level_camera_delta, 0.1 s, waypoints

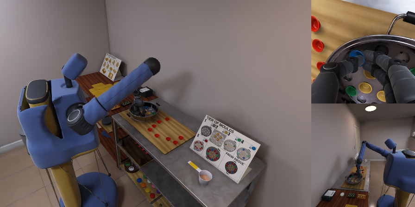R -108 1029 1459, 19 97 -15, -76 24 60, 0, tips 0 -9 176, 15 9 177, -15 9 178. Base. Camera 1093, 1 52 85, 100 -2 0

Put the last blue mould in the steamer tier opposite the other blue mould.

R500512500500502500500t500503498i500497499m500498499 B500501500
